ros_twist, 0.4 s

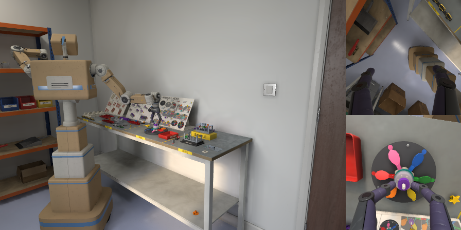R 28 -703 75, -1 0 -100, 64 77 -1, 32, tips 0 -25 146, 0 24 146. L 335 349 381, 0 0 -100, 0 -100 0, 126, tips 0 75 146, 0 -74 147. Base. Camera -1812 -838 501, 98 0 -19, -1 -100 -1

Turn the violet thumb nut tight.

right_twist: {linear: {x: 0.000, y: 0.000, z: 0.001}, angular: {x: 0.00, y: 0.00, z: 1.88}}
right_gripper: {position: 0.032}
right_thumb: {thumb_x: 0.000, thumb_y: 0.000, thumb_z: 0.000}
right_index: {index_x: 0.000, index_y: 0.000, index_z: 0.000}
left_twist: {linear: {x: 0.000, y: 0.000, z: 0.000}, angular: {x: 0.00, y: 0.00, z: 0.00}}
left_gripper: {position: 0.126}
left_thumb: {thumb_x: 0.000, thumb_y: 0.000, thumb_z: 0.000}
left_index: {index_x: 0.000, index_y: 0.000, index_z: 0.000}
cmd_vel: {linear: {x: 0.000, y: 0.000}, angular: {z: 0.000}}
